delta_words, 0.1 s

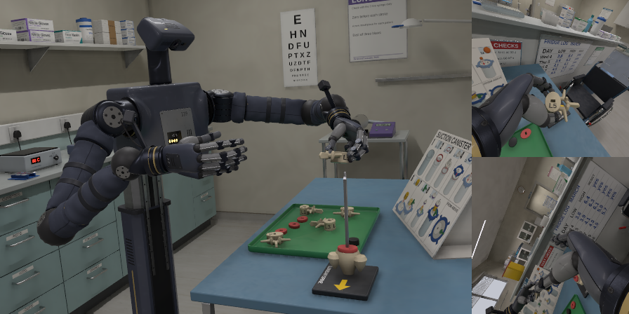R -29 138 1010, 90 -17 40, 42 9 -90, 96, tips 15 -12 123, 21 106 124, 4 106 125, -13 107 122, -28 104 102. L 246 221 1193, -51 60 -62, -78 0 63, 42, tips 15 -18 124, 24 -76 125, 7 -74 125, -10 -42 56, -22 -41 51. Camera 492, -1 17 99, 100 7 0

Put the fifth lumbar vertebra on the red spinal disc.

R near 1 L right 13 up 16 near 37 tipaway 3 ccw 13 tipright 2 close 14t503474494i498515497m500513496r500500500l501501501
